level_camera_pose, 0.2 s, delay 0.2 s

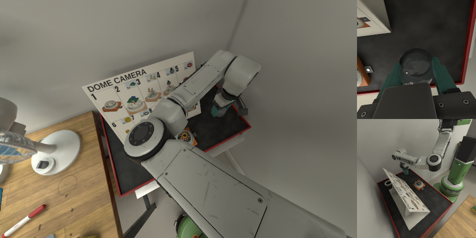R 194 487 283, 0 100 0, 87 0 49, 57. Base. Head -11 64. Camera 572, 0 90 44, 100 0 0
R548622321500600500587500549057 B500500500 E500500

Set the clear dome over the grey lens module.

R530614307500600500587500549055
